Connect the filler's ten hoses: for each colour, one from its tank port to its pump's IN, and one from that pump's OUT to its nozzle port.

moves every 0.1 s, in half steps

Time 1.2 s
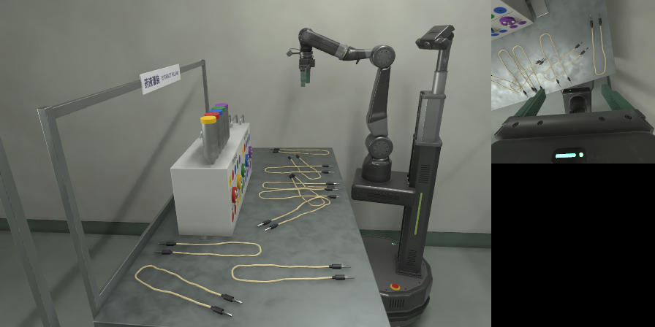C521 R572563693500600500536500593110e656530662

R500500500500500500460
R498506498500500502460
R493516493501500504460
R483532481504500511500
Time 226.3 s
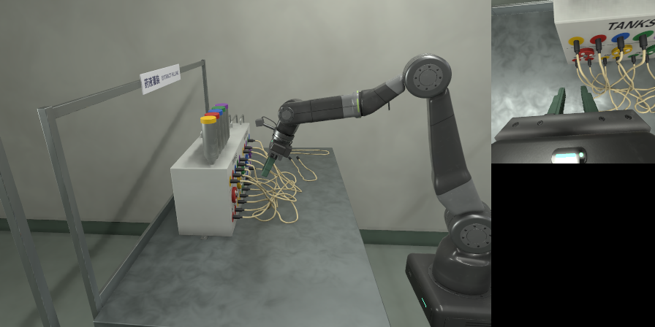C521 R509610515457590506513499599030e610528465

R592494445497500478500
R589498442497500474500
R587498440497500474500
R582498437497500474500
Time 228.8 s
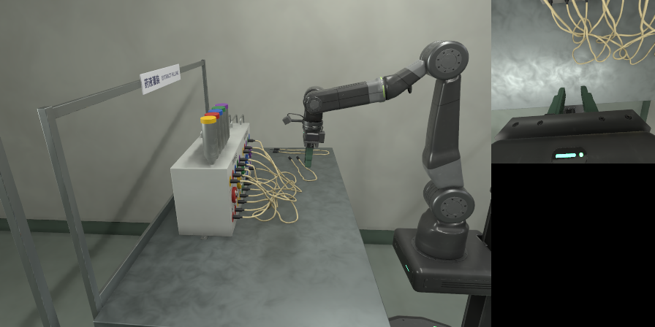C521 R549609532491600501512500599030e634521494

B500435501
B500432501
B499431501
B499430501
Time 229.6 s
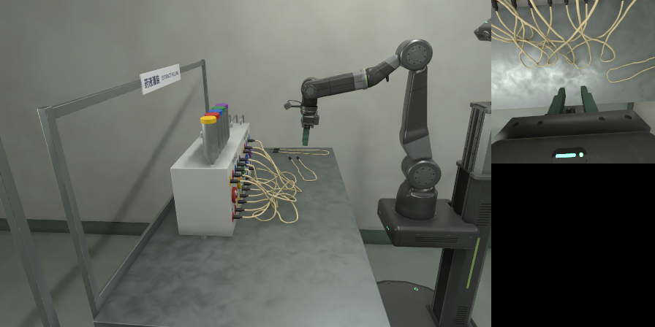C521 R556609593491600501512500599030e642521554

B500436500
B500440500
B500444501
B500448501
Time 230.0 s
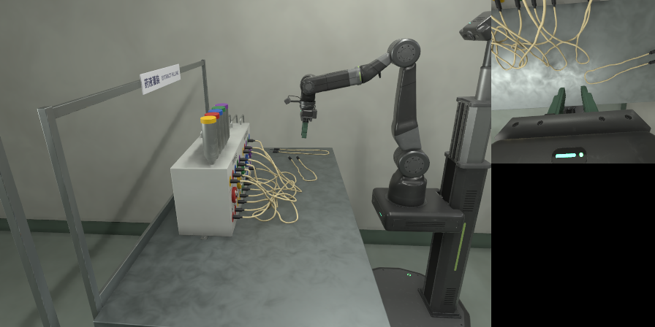C521 R559609619491600501511500599030e645521581

B499453501
B499459501
B500465500
B501471500
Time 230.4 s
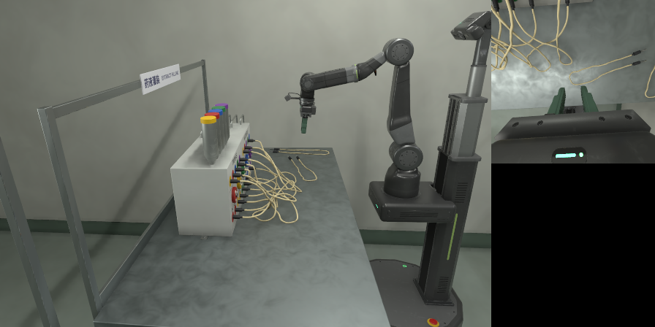C521 R561609636491600501511500599030e647521600

B500478500
B500485500
B500492500
hold
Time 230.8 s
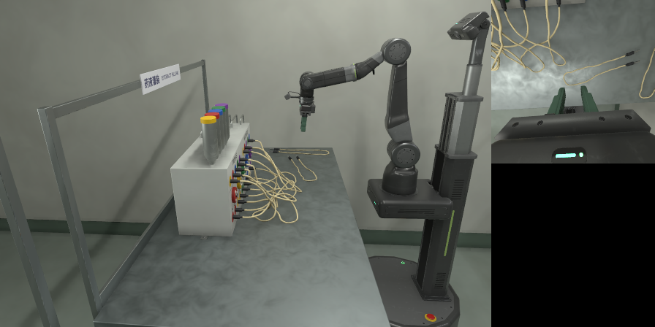C521 R562609642491600501511500599030e648521607

hold
hold
hold
hold
R502504500
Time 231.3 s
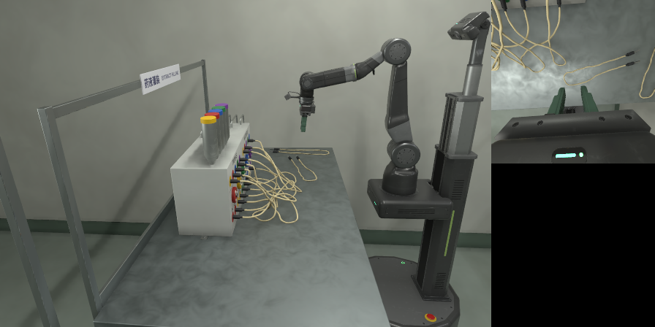C521 R562609641491600501511500599030e648521607

R502516500e500518500
R502532500e500536500
R502544500e500544500
R500550498e496542500
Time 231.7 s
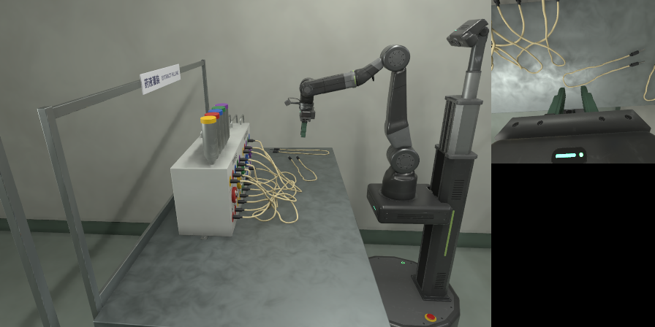C521 R562618641491600501511500599030e648528607

R500548498e496540500
R502540500e500540500
R502532500e504540500
R502520500e504536500
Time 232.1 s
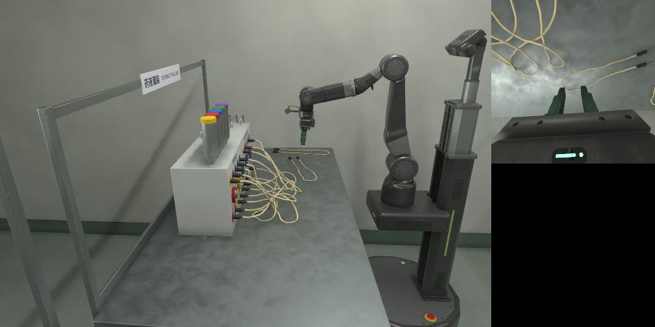C521 R562626641491600501511500599030e648537607

hold
hold
hold
hold
hold
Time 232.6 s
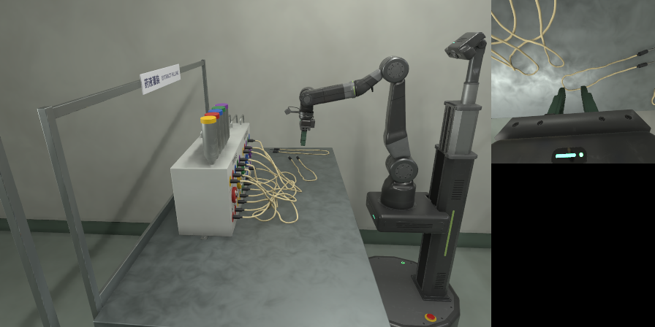C521 R562627641491600501511500599030e648539607

R499502508500504500500
R498506520500512502500
R497510539500522502500
R496514555500530502500
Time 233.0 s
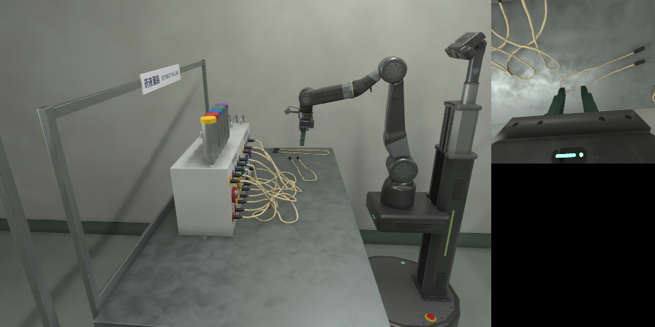C521 R561628646491600502520500598030e646539608

R494518569502538504500
R493520579503544506500
R494520583502546504500
R494518583502546504500
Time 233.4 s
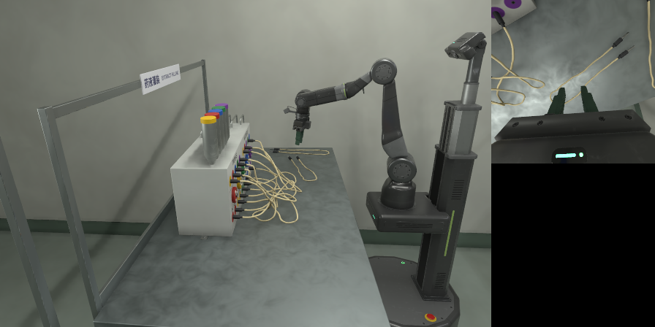C521 R560632661489599505546500589030e639541614

R494518581504546504500
R493518579504544504500
R493520579504544504500
R494520581504546504500
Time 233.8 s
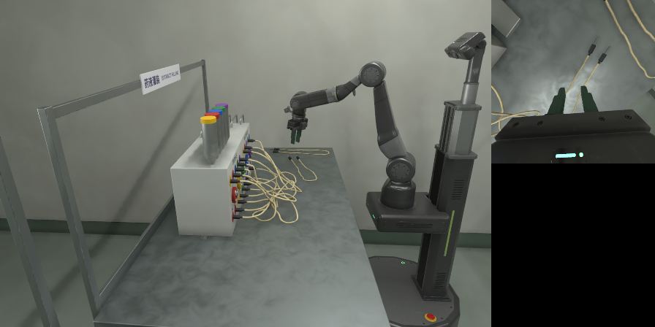C521 R558637681490599512577500564030e631545621

R492520582504546504500
R494520581504544504500
R493528579504544502500
R495536573506542501500
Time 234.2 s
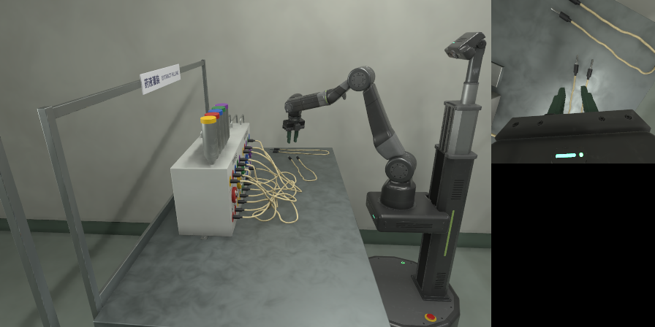C521 R556642700494598517594500533030e622551631

R496552553504530502500
R500560532502518502500
R500548514502510500500
R500530502
